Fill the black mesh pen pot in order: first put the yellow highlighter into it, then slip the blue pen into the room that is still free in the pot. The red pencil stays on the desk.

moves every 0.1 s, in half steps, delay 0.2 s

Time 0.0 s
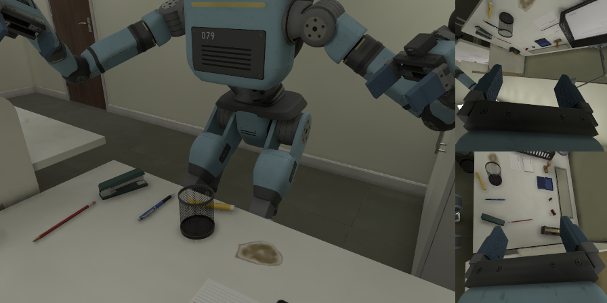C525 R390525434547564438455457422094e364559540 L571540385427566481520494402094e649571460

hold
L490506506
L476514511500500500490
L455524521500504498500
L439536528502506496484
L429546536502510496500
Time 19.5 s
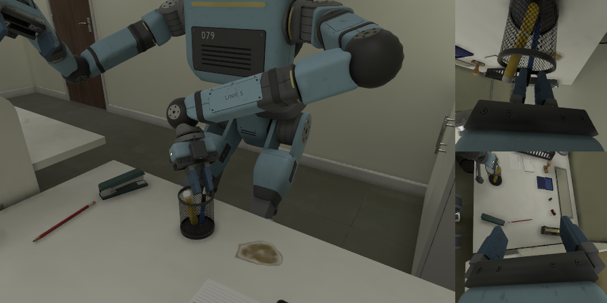C525 R390525434547564438455457422094e364559540 L488598398527578444590500543018e565526397

hold
L498482508
L493464516
L487448522
L485438528500500500535
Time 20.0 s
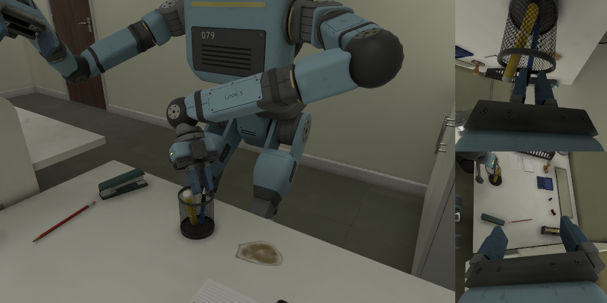C525 R390525433547564438455458422094e364559540 L488595399527578444590500543018e565524397

L481424537e476448499
L479416545500500500540e462408503
L479418545500500500540e454394511
L481430541500500500540e460404515
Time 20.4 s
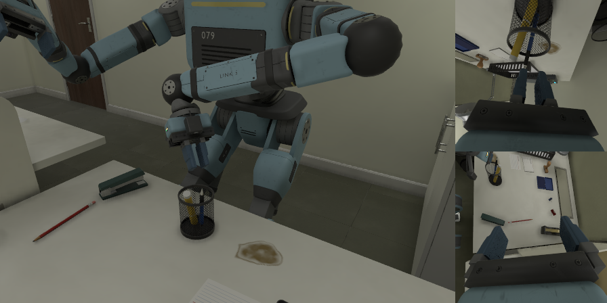C525 R390525433547564438455458422094e364559540 L484580406526578444590500543032e560512397

L485450532502500500533e467420517
L489468522e476440515
L494484510e486468510
L498496502
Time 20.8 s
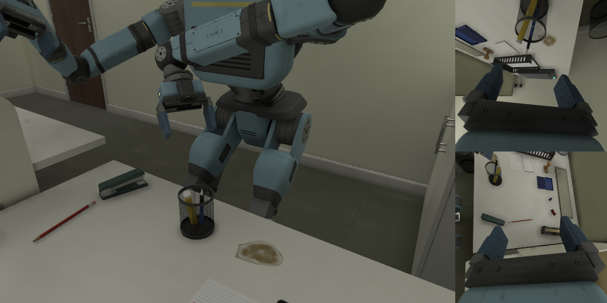C525 R390525434547564438455457422094e364559540 L480567414526579444590500543094e553494400

hold
hold
hold
hold
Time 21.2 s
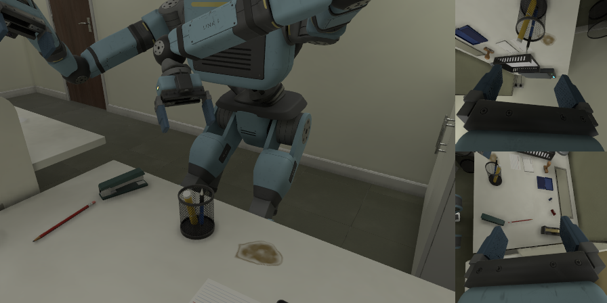C525 R390525434547564438455457422094e364559540 L480566415526579444590500543094e552493400

hold
hold
hold
hold
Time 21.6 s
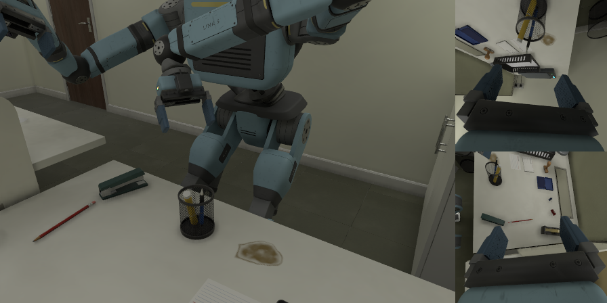C525 R390525434547564438455457422094e364559540 L480566415526579444590500543094e552493400

hold
hold
hold
hold
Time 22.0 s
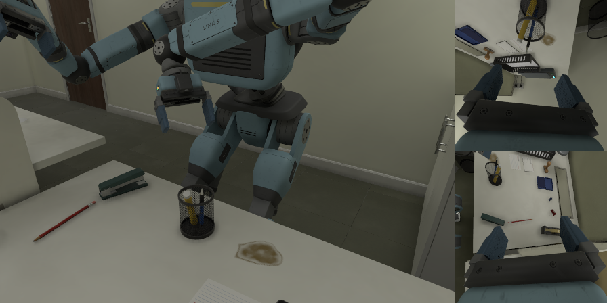C525 R390525434547564438454457422094e364559540 L480566415526579444590500543094e552493400

done
